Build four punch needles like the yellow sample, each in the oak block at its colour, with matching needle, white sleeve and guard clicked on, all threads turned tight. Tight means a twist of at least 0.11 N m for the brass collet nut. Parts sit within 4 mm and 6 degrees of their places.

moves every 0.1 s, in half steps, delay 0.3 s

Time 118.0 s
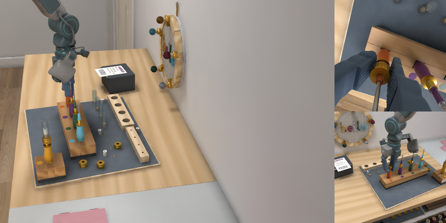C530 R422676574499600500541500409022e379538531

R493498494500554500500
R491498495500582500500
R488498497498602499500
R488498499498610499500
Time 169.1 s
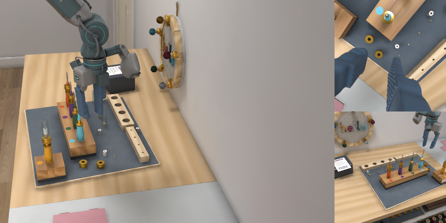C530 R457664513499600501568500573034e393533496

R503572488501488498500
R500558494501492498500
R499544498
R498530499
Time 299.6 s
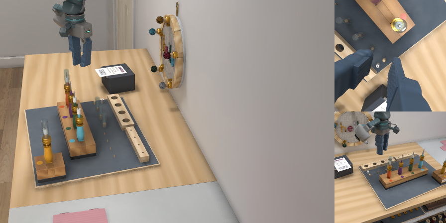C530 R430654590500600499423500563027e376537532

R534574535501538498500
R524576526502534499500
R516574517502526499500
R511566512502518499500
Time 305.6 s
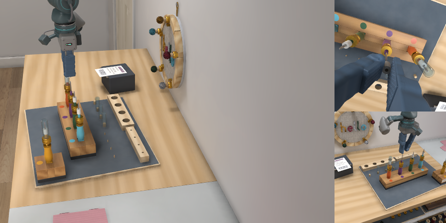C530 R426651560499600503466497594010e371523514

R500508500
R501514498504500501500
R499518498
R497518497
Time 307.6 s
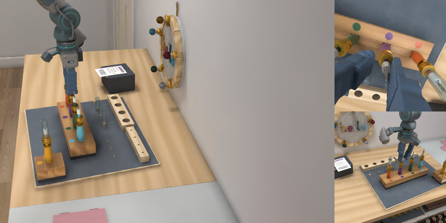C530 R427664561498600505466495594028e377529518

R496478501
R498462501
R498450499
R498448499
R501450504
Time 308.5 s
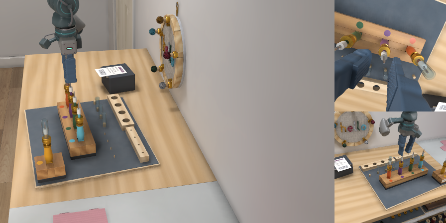C530 R426652562498600505466495594028e372524514

R530528561498462499500
R530536561499454498500
R527546556499450498500
R525552551499448498500
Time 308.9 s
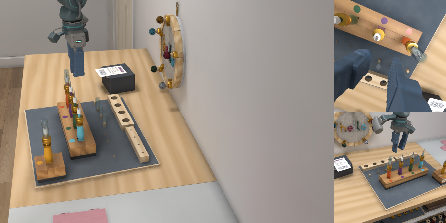C530 R432653572498600503451496587028e377531523

R521558542499452496500
R517562534501458496500
R510560522501466498500
R507554512501476498500
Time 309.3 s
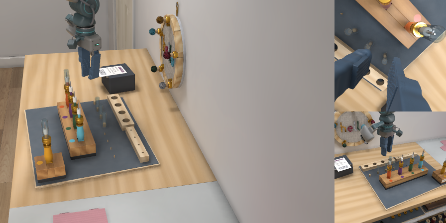C530 R438662583498600501425498567028e383540531

R502544507501486498500
R499536502501492498500
R500524500
R499514498
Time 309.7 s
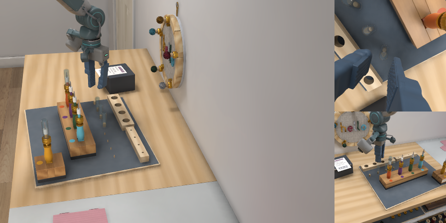C530 R441677589499600500410499544028e388552538

R499504498
hold
hold
R499502498
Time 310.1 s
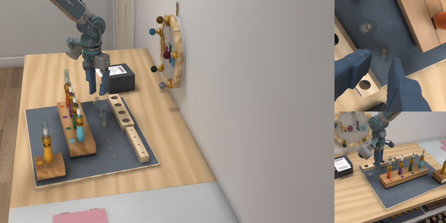C530 R441682590500600500409500542028e389555540

R499508498
R499518498
R498528499
R498534499
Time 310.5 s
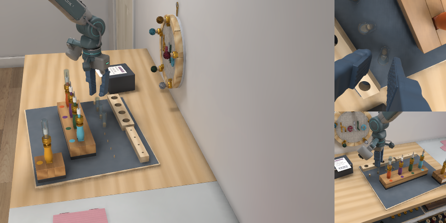C530 R441683590500600500409500542028e389555540

R499536498
R499532496
R501524496
R501516496
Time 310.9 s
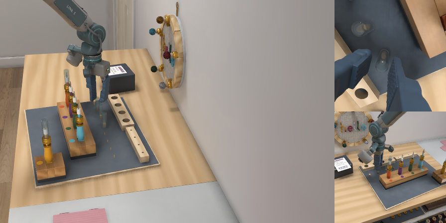C530 R441691590499600500409500542028e391560542

R501508496
hold
R499498498
hold
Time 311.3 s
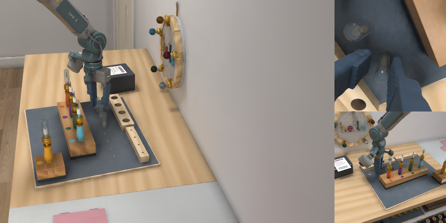C530 R442696589500600500409500542028e393563543

hold
R498498499500500500472
hold
R499496498
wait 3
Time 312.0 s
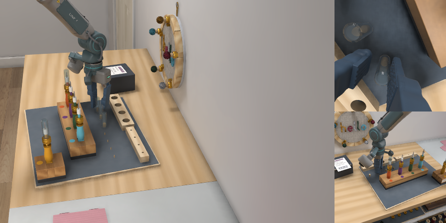C530 R442696589500600500409500542022e393564543

R498492499
R496484499
R497468497
R497448497
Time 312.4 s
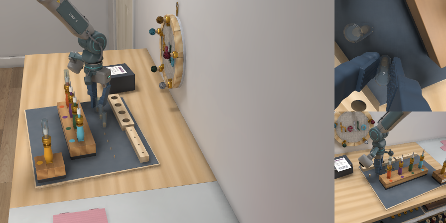C530 R442696589500600500409500542017e393563543

R496426493
R495410488
R489402480
R484402470
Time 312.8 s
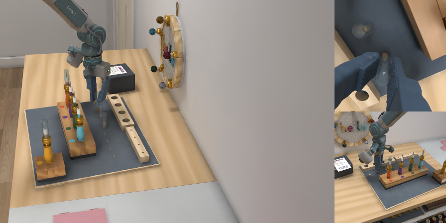C530 R442688589500600500409500542017e391559541

R475406457
R468414445
R464426437
R461438432
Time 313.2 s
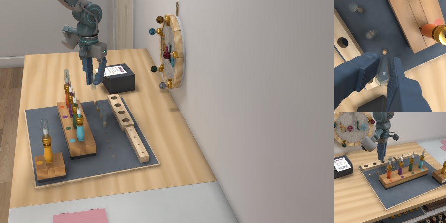C530 R438665583500600500409500542017e383541532

R463450433
R466460438
R471470450
R477480458
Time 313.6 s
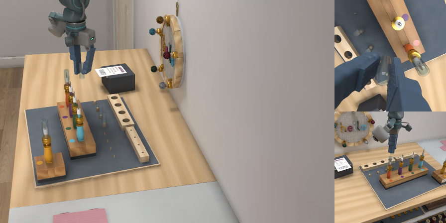C530 R432653571500600501409500542017e376530523

R482492468
R489500480
R494506492
R497508497
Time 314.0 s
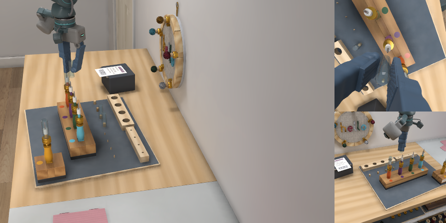C530 R426647561500600500409500542017e369522514

R497506497
hold
R499498498
hold
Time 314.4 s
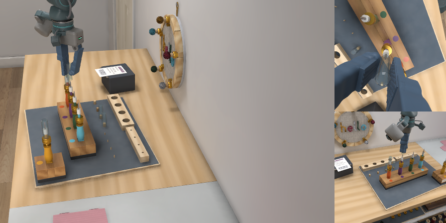C530 R425649560499600500409500542017e369522514

hold
hold
R498502499
R498508499
R499518498
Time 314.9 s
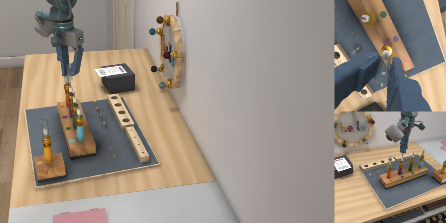C530 R425649560500600500409500542017e369522514

R499524498
R499522498
R499516498
R497512497
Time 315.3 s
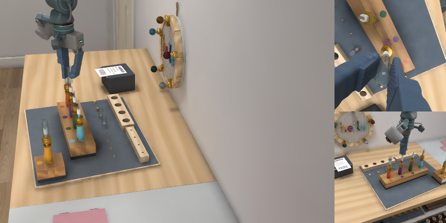C530 R425653560499600500409500542017e371524515

R499508498
R498502499
hold
hold
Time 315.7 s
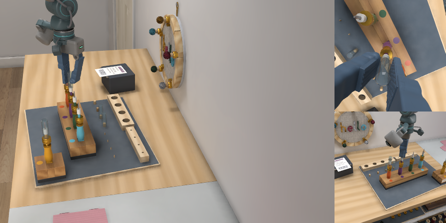C530 R425657560500600500409500542017e373525517

hold
R499502498
R499508498
R499516498
R499522498
R499522498
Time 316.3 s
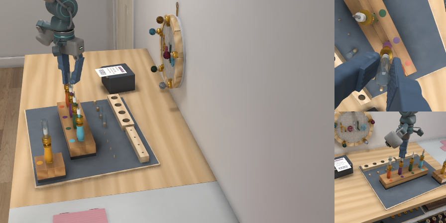C530 R425658560499600500409500542017e373526517

R497518497
R497514497
R497514497
R497518497
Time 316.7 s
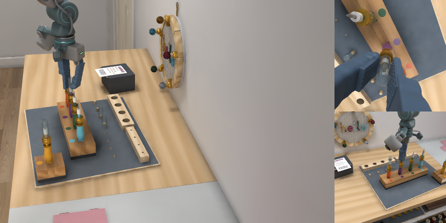C530 R425663560499600500409500542017e375528519

R497522497
hold
R497520497
hold
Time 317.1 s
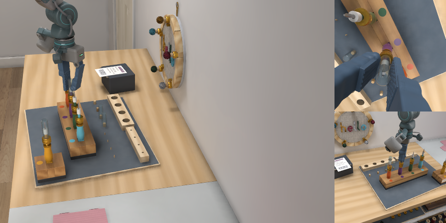C530 R425663560500600500409500542017e376528519

hold
R495512496
R495502496
R497496497
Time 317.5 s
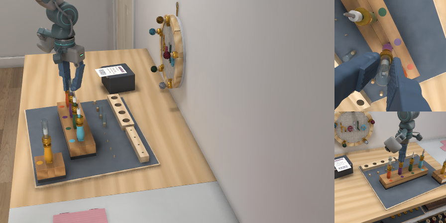C530 R426663560500600500409500542017e376529520

R497490497
R497484497
R497482497
hold
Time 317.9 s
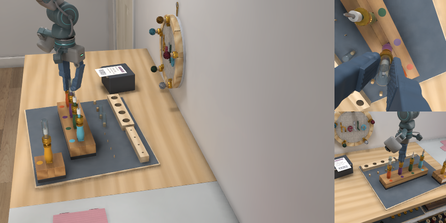C530 R425663560499600500409500542017e375528519

R499494498
hold
hold
hold
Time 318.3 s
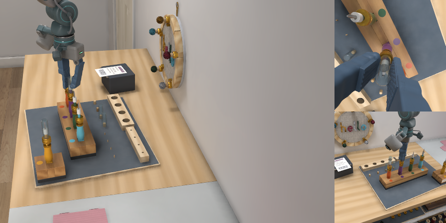C530 R425661560500600500409500542017e374527518

R499502498
R499506498
R499508498
R498506499
R496502499
